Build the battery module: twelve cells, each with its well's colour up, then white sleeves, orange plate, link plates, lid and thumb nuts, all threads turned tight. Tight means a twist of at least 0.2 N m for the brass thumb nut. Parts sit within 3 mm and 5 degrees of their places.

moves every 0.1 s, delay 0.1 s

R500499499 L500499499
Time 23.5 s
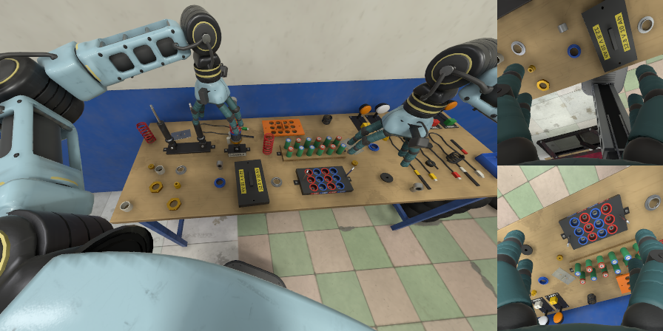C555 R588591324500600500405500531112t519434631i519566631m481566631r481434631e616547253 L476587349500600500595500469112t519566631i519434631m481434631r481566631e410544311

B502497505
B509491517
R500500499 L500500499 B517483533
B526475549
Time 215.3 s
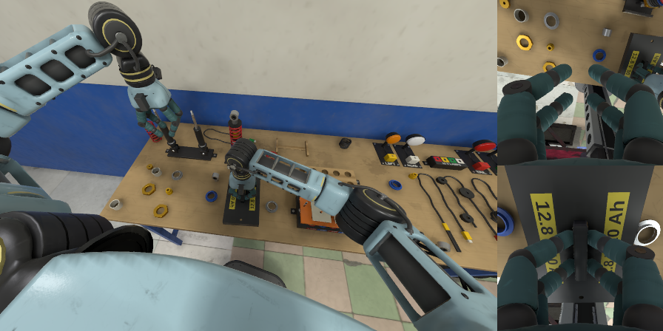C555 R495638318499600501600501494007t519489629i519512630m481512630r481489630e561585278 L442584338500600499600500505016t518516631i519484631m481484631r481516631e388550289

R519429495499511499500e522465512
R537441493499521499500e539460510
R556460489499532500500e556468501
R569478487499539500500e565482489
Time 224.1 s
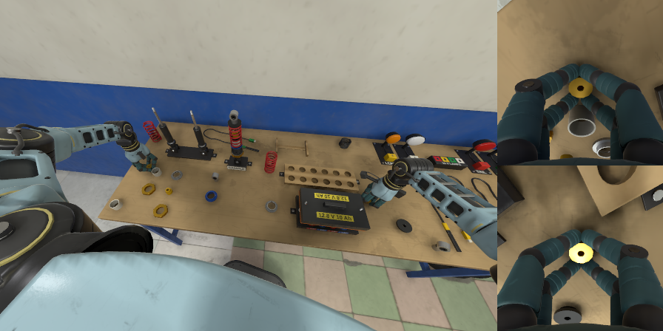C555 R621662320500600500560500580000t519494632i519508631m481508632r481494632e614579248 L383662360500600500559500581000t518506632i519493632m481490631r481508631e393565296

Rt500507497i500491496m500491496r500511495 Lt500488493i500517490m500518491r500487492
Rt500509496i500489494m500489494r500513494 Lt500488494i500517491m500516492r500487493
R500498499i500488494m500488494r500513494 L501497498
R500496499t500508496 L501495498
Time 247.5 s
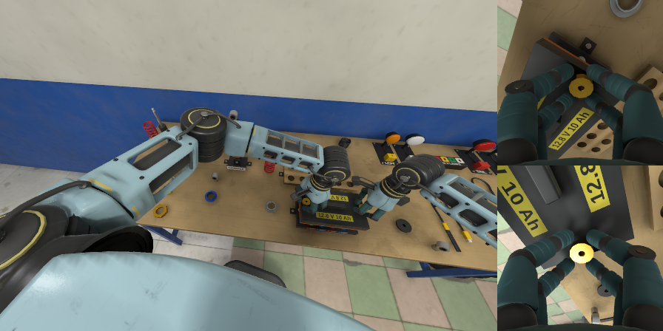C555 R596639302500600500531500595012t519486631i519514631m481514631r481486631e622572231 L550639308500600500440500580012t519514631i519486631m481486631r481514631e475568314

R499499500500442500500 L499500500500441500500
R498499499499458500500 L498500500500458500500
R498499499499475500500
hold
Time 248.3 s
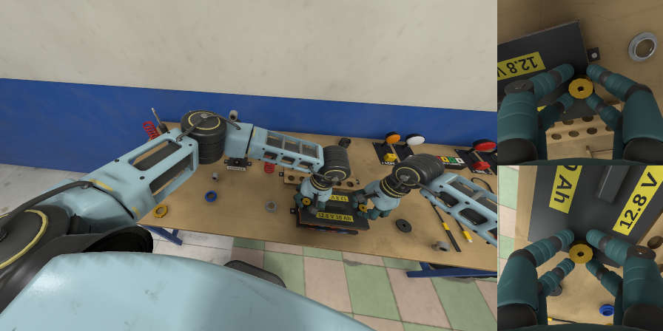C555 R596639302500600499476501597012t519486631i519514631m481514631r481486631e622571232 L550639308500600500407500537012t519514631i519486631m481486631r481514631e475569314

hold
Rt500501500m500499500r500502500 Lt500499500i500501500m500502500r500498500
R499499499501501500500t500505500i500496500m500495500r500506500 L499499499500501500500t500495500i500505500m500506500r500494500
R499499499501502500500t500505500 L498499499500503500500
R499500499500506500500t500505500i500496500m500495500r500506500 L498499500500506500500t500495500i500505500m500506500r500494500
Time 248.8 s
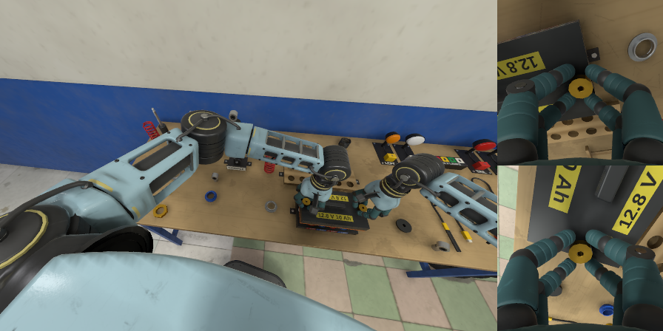C555 R596639302500600499476501597008t519489631i519513631m481512631r481489631e622571232 L550639308499600500407500536007t519512631i519488631m481489631r481511631e475569314

R499500499500510500500t500505500i500496500m500501500r500506500 L498499500500511499500t500495500i500505500m500506500r500499500
R499500499500521500500t500505500i500496501m500501500r500501500 L499499499500521499500t500495500i500505500m500501499r500500499
R498499499500533500500i500496501 L499500499500533499500t500498499i500504499m500505498r500494498
R498499499500549500500i500495500r500499499 L499500499501549500500t500494497i500511495m500512494r500486494
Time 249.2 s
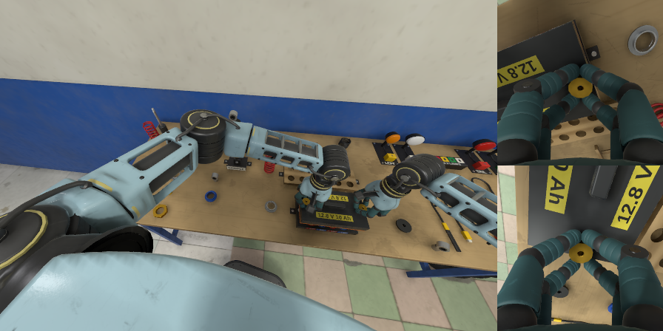C555 R596639302500600500494500600000t519495632i519509632m481512631r481492632e622572232 L550639308500600500415500553000t519507631i519493632m481493631r481510631e474569314

R498499500500562500500t500505497i500493496m500491497r500509496 L499500499501562500500t500489494i500517490m500519490r500479490
R499499500500571500500t500511495i500485492m500483493r500518492 L498499499501572500500t500486492i500521487m500522487r500477487
R498499500500576499500t500516491i500478487m500477488r500524487 L498499499500576500500t500489494i500518489m500519489
R498499499500578499500e499502501 L498499499500578500500
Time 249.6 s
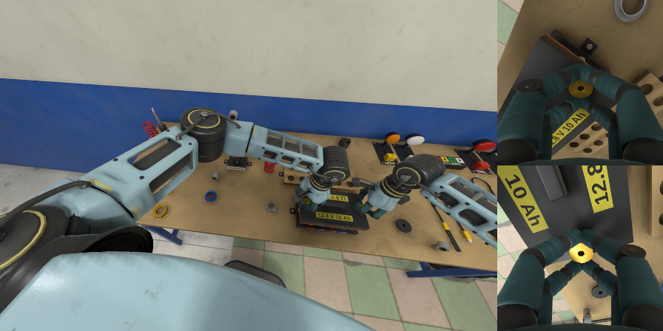C555 R596639302499600499559501581000t519496631i519507631m481508630r481497630e622573231 L550639308500600500468500595000t519503629i519496629m481497629r481505630e475568315

R498499499500578499500 L499499499500579500500
R499499499500578500500 L499499499500579500500
R499499499500578500500 L499499499500579500500
R499499499500579500500 L499499499500579500500
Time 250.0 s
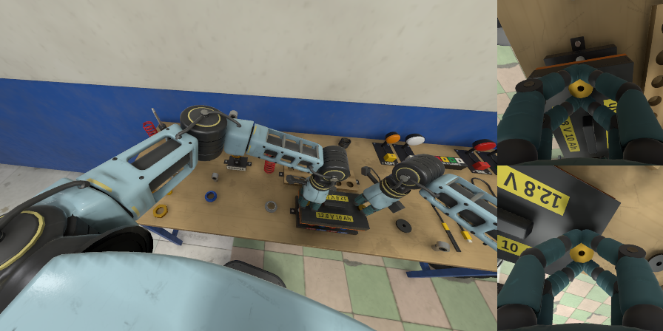C555 R596639302499600500599501512000t519496631i519507631m481508630r481498630e622574231 L550639308500600500548500588000t519503629i519496630m481497629r481505630e475567314

R499499499500579499500 L499499499500579500500
R499499499500579499500 L499499499500579499500
R499499498500578499500 L499499499500579499500
R499499498501578500500 L499499499500579499500
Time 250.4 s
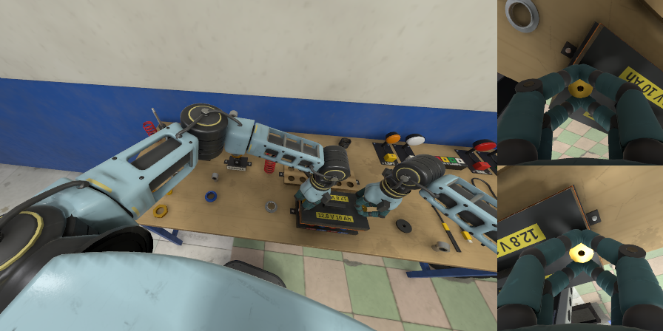C555 R596639302500600500576500435000t519496631i519507631m481508630r481498630e622575230 L550640308500600499597500524000t519503629i519496630m481498629r481505630e475566314

R498499498501578500500 L499499499501579499500
R498499498500579500500e499502501 L499499499501579500500
R498499498500579500500 L499499499501579500500
R498499498500579500500 L499499499500579500500
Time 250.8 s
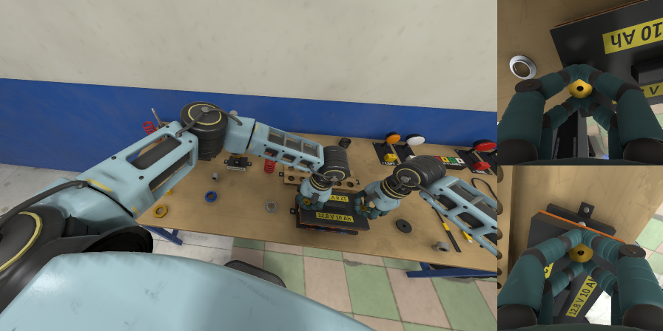C555 R596639302500600501504501400000t519496631i519506631m481508630r481498630e621576230 L550640308500600500583500445000t519503629i519495630m481498629r481504630e476565314

R498499498500578500500 L499499499500579500500r500480489
R498499498500578500500 L499499499500579500500
R497499498500578500500 L499499499500579499500
R498499499500578500500 L499499499500579499500
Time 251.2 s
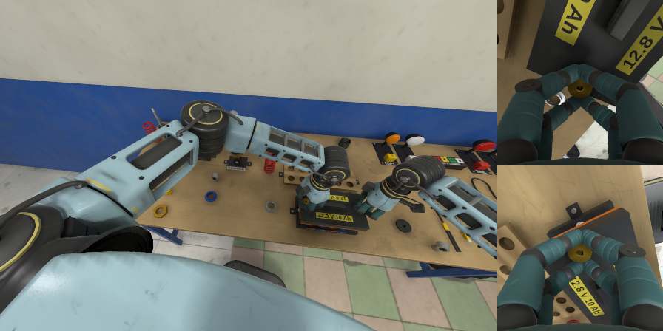C555 R596639302500600501438501422000t519496631i519506631m481508630r481498630e621577230 L550640308499600500526500403000t519502629i519495630m481498629r481504630e476564314

R498499499500578500500 L499499499500579500500
R498499499500579500500 L499499499500579500500
R498499499500579500500 L499499499500579500500
R499499499500579500500r500518490 L499499498500579500500r500479488
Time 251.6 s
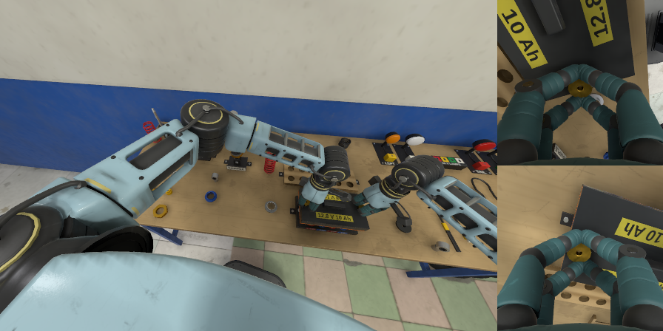C555 R596639302501600500400501493000t519496631i519506631m481507630r481499629e620579229 L550640308500600500446500416000t519502629i519495630m481498629r481505631e476564314

R499499499500577500500 L499499498500577500500
R499499498500567500500 L499499498500567500500
R499499498500554500500r500517489 L499499499500554500500
R498499498500535500500 L499499499500536500500
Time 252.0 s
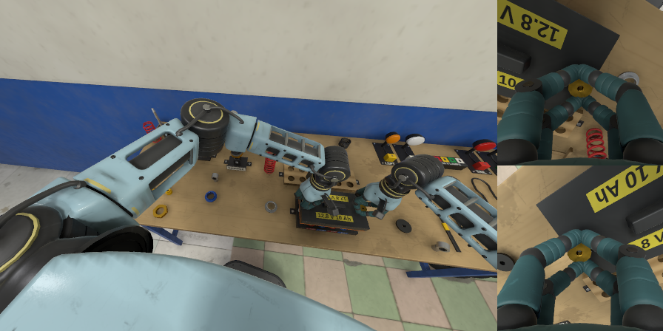C555 R596639302500600500428501569000t519496630i519507631m481507630r481500629e619582229 L550640308500600500401500484000t519502629i519495630m481498629r481505631e476563314

R498499498500520500500
Lt499495498i500513493m500512494r500485492
hold
hold
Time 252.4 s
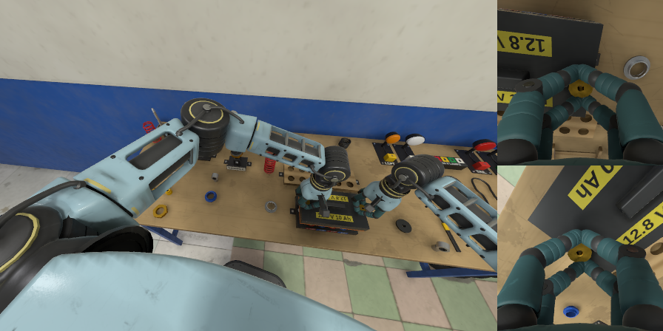C555 R596639302500600499441501581000t519496630i519507631m481508630r481501629e619582229 L550640308500600500400500501000t519502629i519496630m481498629r481505631e476563314

L498499499r500484492
R499499499500500500500
Rr500516490
hold
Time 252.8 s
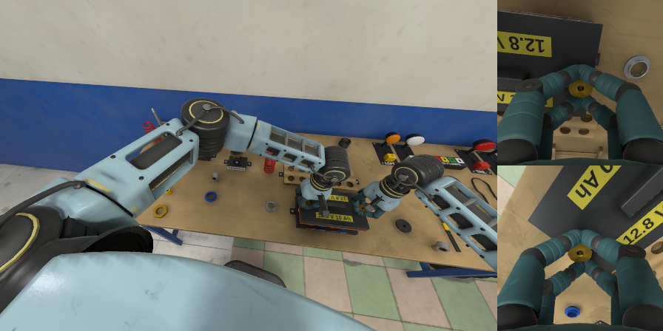C555 R596639302500600499442501581000t519496630i519507631m481508630r481501628e619582230 L550640308500600500400500501000t519503629i519496630m481498630r481505631e476563314

Lt500494497m500513493
hold
R498499499500498500500t499510494i500483490m500483491r500511493 L498499499500499500500t500497498i500509495m500509495r500489494
R498499498500496500500t499499498i500496496m500495497r500498499 L498499499500498500500t499505500i500499499m500498499r500500498
R498499498500488500500t500490500i500506499m500505500r500486502 L498499499500489500500t499511502i500490501m500489501r500509500
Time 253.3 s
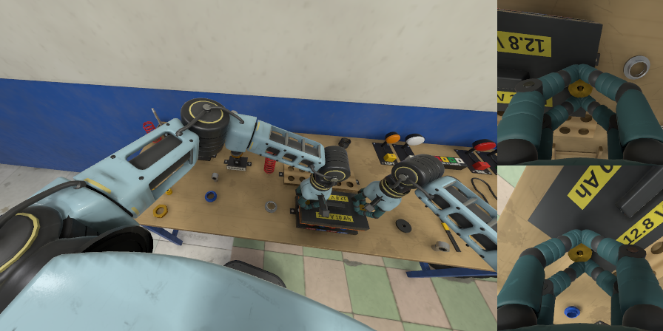C555 R596639303500600499441501580000t519496630i519507630m481508630r481500628e619582230 L550640308499600500400499500000t519503629i519496629m481497629r481504630e476563314

R498499498500477500500t500489501i500509501m500508501r500484503 L498499499500477500500t499513503i500488502m500486502r500512501
R498499498500460500500m500510502r500482504 L499499498500460499500t500512502i500488502m500485502r500513501
R498499498500445500500i500505501m500506501r500486503 L499499498500445500500t500505501i500493501m500492501r500507501
R499499499500435500500i500501500m500502500r500491501 L499499499500435500500t500501500i500498500m500498500r500502500
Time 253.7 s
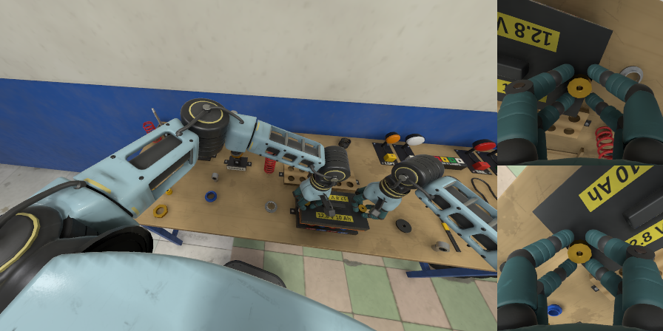C555 R596639302500600499417501556013t519485631i519515631m481516631r481484631e619582230 L550640308500600500405500468017t519517631i519484631m481483631r481516631e476563315

R499499500500430500500r500499500 L499499500500429500500t500498500i500501500m500502500r500499500
R499499500500427500500t500501500m500499500r500503500 L499500500500427500500
R499499499500426500500 L499500500500426500500i500502500
R499499499501426500500m500499500r500503500 L498500499500426500500t500499500m500501500r500499500
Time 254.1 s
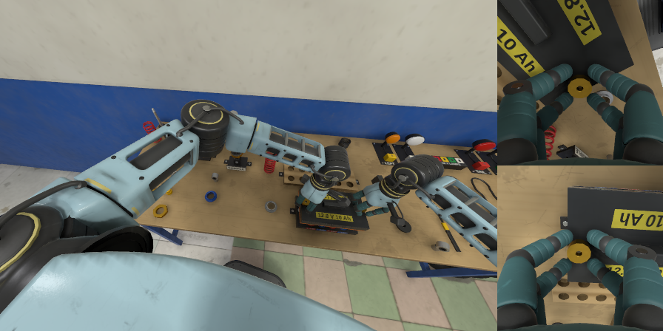C555 R596639302500600500400500495013t519485631i519515631m481516631r481483631e620580230 L550640308499600500445499417015t519515631i519484631m481484631r481516631e476564314

R499499499501426500500 L498499499500425500500r500499500
R499499499500426500500i500499500m500499500r500502500 L498499499500425500500t500499500i500501500m500501500r500499500
R499499499500426500500 L499499499500425500500r500499500
R499499500500426500500m500499500 L499500500500426500500
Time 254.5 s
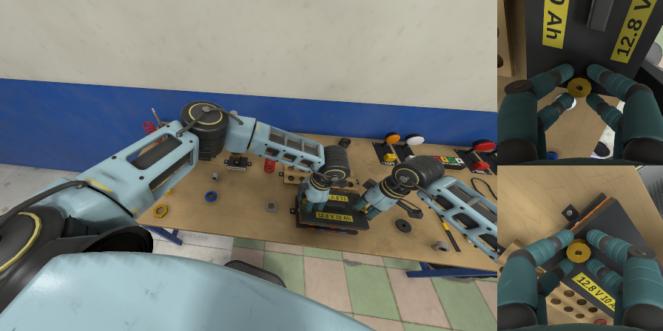C555 R596639302500600500440500420012t519486631i519514631m481515631r481486631e621578230 L550640308500600499529499404012t519514631i519486631m481485631r481515631e476565314

R499500499500426500500 L499500500501426500500
R499499500500426500500 L499499500501426500500
R499499499500426500500 L498499499501425500500
R499499499500426500500 L498499499500425500500
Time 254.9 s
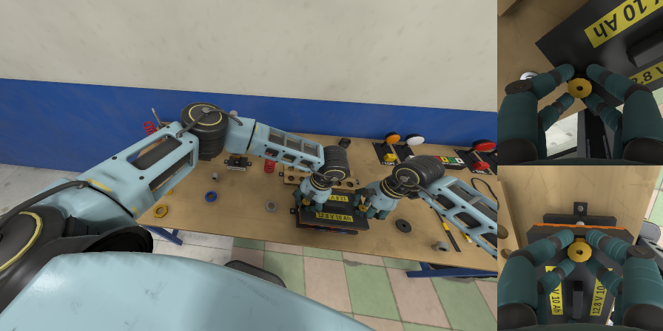C555 R596639302500600500513500401012t519486631i519514631m481514631r481486631e621577230 L550640308500600500588500452012t519514631i519486631m481486631r481514631e476565314

R499499499501426500500 L498499499500425500500
R498499499501426500500 L499499499500426500500
R498499499500426500500 L499500499500426500500
R499499500500426500500 L499500499500426500500
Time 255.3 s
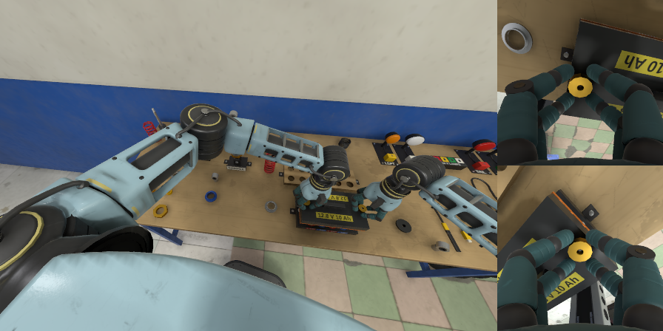C555 R596639302499600500579501439012t519486631i519514631m481514631r481486631e621576230 L550640308500600500596500528012t519514631i519486631m481486631r481514631e475566314

R499499500500426500500 L499500499500425500500
R499499500500426500500 L499499499500425500500
R499499499500426500500e501494504 L499499499500425500500
R499499499500426500500 L498499500500426500500
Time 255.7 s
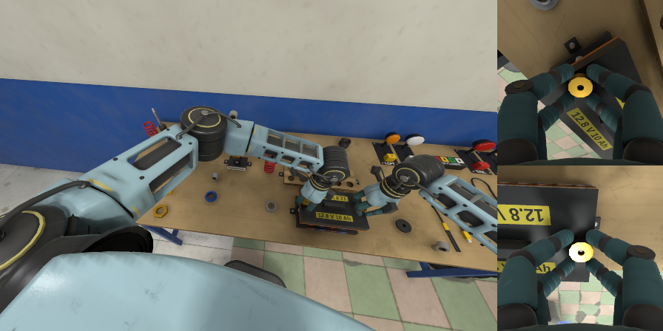C555 R596639302500600500599500512012t519486631i519514631m481514631r481486631e622575231 L550640308500600500548500588012t519514631i519486631m481486631r481514631e475567314

R499499499500426500500 L498499500500426500500
R499499499500426500500 L499500500500426500500
R499499499500426500500 L499500499500425500500
R499499500500426500500 L499500499500425500500
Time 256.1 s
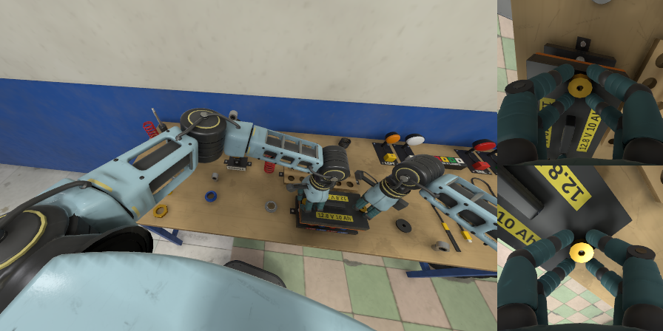C555 R596639302500600500562500578012t519486631i519514631m481514631r481486631e622573231 L550640308500600500472500596012t519514631i519486631m481486631r481514631e475569314

R499499500500427500500 L499499499500426500500
R498500500500434500500 L499499499500434500500
R498499499500444500500 L499499499500444500500
R499499499500462500500 L498500499500462500500
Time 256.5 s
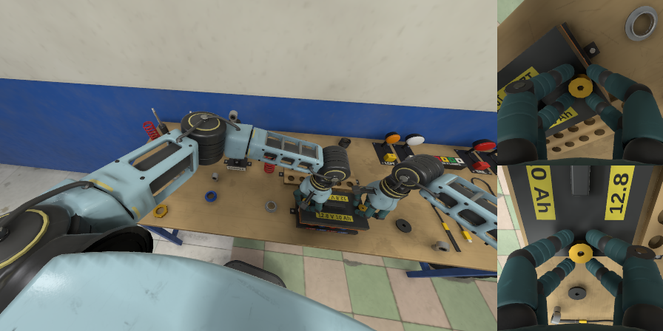C555 R596639302500600500496500600012t519486631i519514631m481514631r481486631e622572232 L550639308500600500416500554012t519514631i519486631m481486631r481514631e475570314

R499499499500478500500 L498500499500478500500
hold
L499499500
L499499500
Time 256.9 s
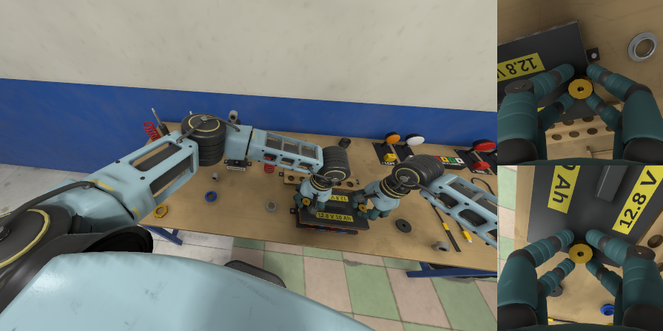C555 R596639302500600500477500597012t519486631i519514631m481514631r481486631e622572232 L550640308499600500407499537012t519514631i519486631m481486631r481514631e474571314

hold
Rt500503500i500497500m500497500r500504500 Lt500496500i500503500m500504500r500497500
R499499499500501500500t500504500i500496500m500495500r500506500 Lt500495500i500505500m500505500r500495500
R499499500500502500500t500505500i500496500 L499499499500502500500t500494500m500505500
R499499500500505500500t500505500i500496500m500495500r500506500 L498499499500505500500t500494500i500505500m500505500r500495500
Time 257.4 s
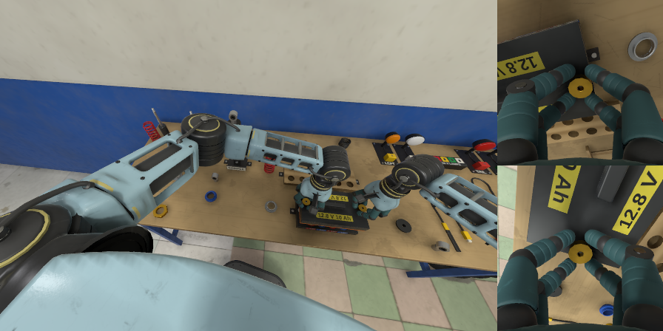C555 R596639302500600500477500597008t519488631i519512631m481512631r481489631e622572232 L550640308499600500407500537007t519511631i519488631m481488631r481512631e475571314

R499499500500509500500t500505500i500496500m500495500r500506500 L498499499500509499500t500494500i500505500m500505500r500495500
R499499499500519500500t500505500i500496500m500495500 L499499500500519499500t500500499i500505500m500505500r500500499
R499499499500530500500i500496500m500495500 L499500500500530499500t500496497i500506497m500506497r500494497
R498499499500546500500t500503499i500495498m500494498r500508497 L499500499500546500500t500490495i500513493m500514493r500485493
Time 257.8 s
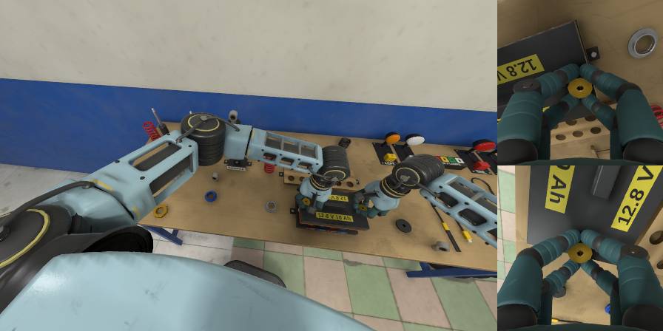C555 R596639303500600500489500599000t519494631i519508631m481508632r481494632e622572232 L550639308500600500412500547000t519507631i519493632m481493632r481510631e474571314

R498499499500560500500t500508496i500488494m500487493r500514493 L498500499501560500500t500485493i500520488m500520488r500478489
R498499500500570500500t500512494i500482491m500481490r500519490 L498499499501570500500t500486493m500519488r500480489
R498499499500575499500t500513493i500481490m500479488r500521488 L499499499500576500500t500489494m500517490
R498499499500577499500t500514492i500479488m500477487r500523486e499502501 L499499499500578500500
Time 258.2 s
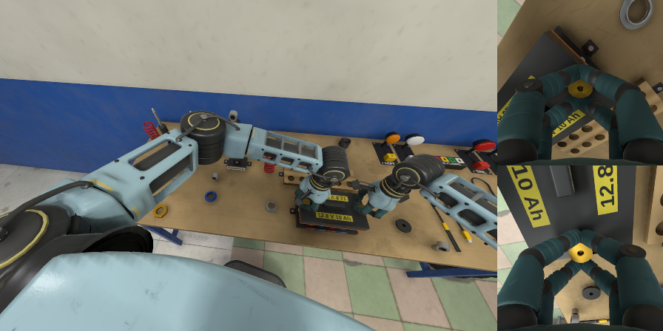C555 R596639302499600499547501588000t519495631i519506631m481507631r481496631e622573231 L550640308500600500455500589000t519503629i519496629m481497629r481504629e474569314

R498499499500578499500t500515492i500479488m500476486r500523486 L499499499500579500500
R499499499500578500500 L499499499500579500500r500482490
R499499499500578500500 L499499499500579500500
R499499499500578500500 L499499499500579499500
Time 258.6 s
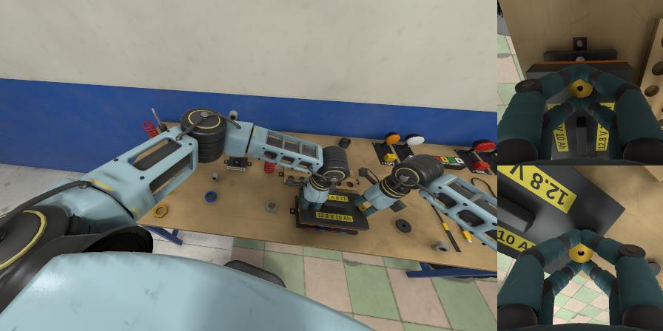C555 R596639302499600499597501526000t519496630i519506631m481507631r481496631e622574231 L550640308500600500535500594000t519503629i519496630m481497629r481505629e475568314

R499499499500578500500 L499499499500578499500
R498499499500579500500 L499499499500578499500i500518489
R498499499500579499500 L499499499501579500500
R498499499500579499500 L499499499501579500500t499489494
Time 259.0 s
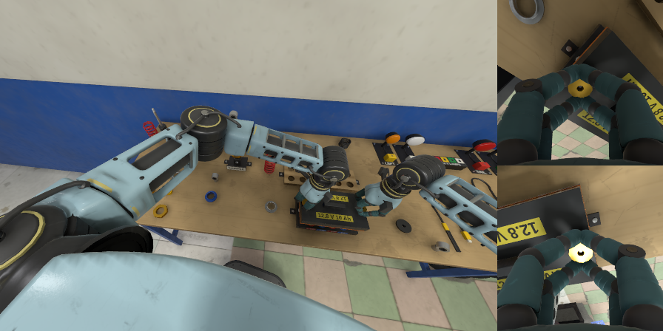C555 R596639302499600500585501447000t519496630i519506631m481507631r481496631e621576230 L550640308500600499592500538000t519503629i519495630m481497629r481504629e475567314

R498499499500578499500 L499499499500579500500i500519489
R498499499500578499500 L498499499500579500500
R498499499500578500500e499503500 L498499499500579499500
R498499499500578500500 L498499499500579499500
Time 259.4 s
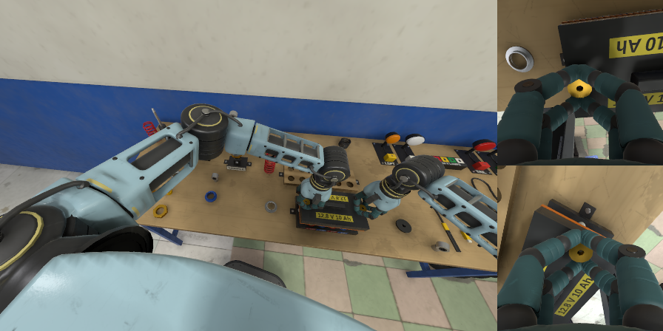C555 R596640302500600500519500402000t519495630i519506631m481507631r481496631e621577230 L550640308499600500590500457000t519502629i519495630m481497629r481504629e475566314

R498499499500578500500 L499499499500579499500
R498499498500578500500 L499499499500579500500
R498499499500579499500 L499499499500579500500
R498499499500579499500 L499499499500578500500
